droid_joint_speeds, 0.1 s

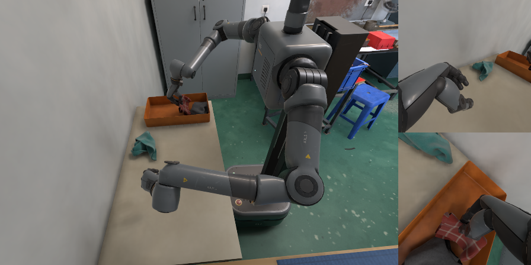R joints 47 69 -69 114 59 -66 58, 507 -220 82, -41 -2 -91, 91 4 -41, 0, tips 16 36 123, 24 52 125, 6 53 126, -13 49 121. L joints 8 60 -9 96 101 -59 -1, 543 308 139, -20 -61 -76, -96 28 2, 33, tips 17 -22 124, 26 -71 125, 6 -71 125, -15 -72 121. Torso joints 713. Base. Camera 376 719 780, 2 -70 -71, -100 2 -4

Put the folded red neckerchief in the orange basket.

[-0.15, -0.17, -0.04, -0.27, -0.40, 0.39, 0.05, 1.00, 0.000, 0.000, 0.000, 0.000, 0.000, 0.000, 0.000, 0.000, 0.000, 0.000, 0.000, 0.000, -0.01, 0.01, 0.01, 0.02, 0.00, 0.01, 0.01, 0.66, 0.000, 0.000, 0.000, 0.000, 0.000, 0.000, 0.000, 0.000, 0.000, 0.000, 0.000, 0.000, 0.000, 0.000, 0.000, 0.00]
